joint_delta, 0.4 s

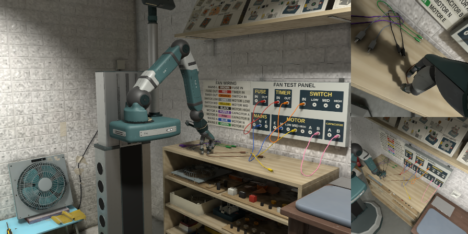R joints -88 40 128 -16 6, 60 437 18, -7 -15 -99, 13 98 -16, 13, tips 15 27 124, 15 67 125, 7 44 74. Torso joints 660. Base. Camera 1300 -798 457, -77 63 -14, 64 77 -1

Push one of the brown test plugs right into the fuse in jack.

R482477537488500501t500499500i500500500m500500500 B500500500
